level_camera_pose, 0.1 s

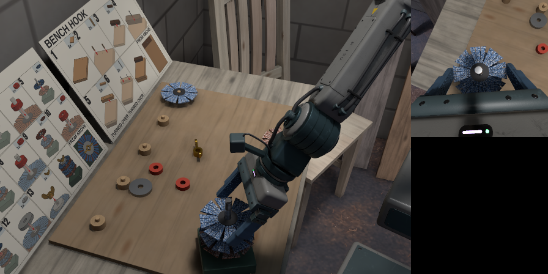R 47 636 533, -54 84 -7, -14 -1 99, 99. Base. Camera 767, 0 65 76, 100 -1 0
R512659383446584493486499599099 B500500500

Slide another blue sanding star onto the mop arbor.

R512662384446584493486499599089
